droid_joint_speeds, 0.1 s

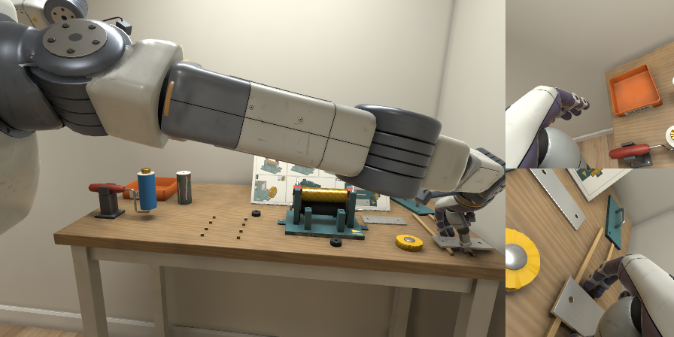R joints 135 108 -137 40 113 -42 -69, 239 -907 18, -3 -30 -95, 97 -25 4, 54, tips 15 13 124, 23 82 126, 6 81 125, -10 40 66, -21 39 60. L joints 106 5 -81 94 -111 98 -94, 512 -97 306, 0 0 -100, -100 0 0, 96, tips 15 12 123, 21 -106 124, 4 -106 125, -13 -107 122, -28 -104 102. Torso joints 651. Base. Camera -299 -344 335, 96 -16 -24, -16 -99 1

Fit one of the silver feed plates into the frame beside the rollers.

[-0.02, 0.00, 0.02, 0.01, -0.01, 0.00, 0.01, 0.51, 0.001, 0.047, 0.000, 0.001, -0.056, 0.007, 0.000, -0.049, 0.006, 0.000, 0.000, 0.000, 0.000, 0.000, 0.000, 0.00, 0.00, 0.00, 0.01, 0.00, 0.00, 0.00, 0.00, 0.000, 0.000, 0.000, 0.000, 0.000, 0.000, 0.000, 0.000, 0.000, 0.000, 0.000, 0.000, 0.000, 0.000, 0.000, 0.000, 0.000, 0.000, 0.00]
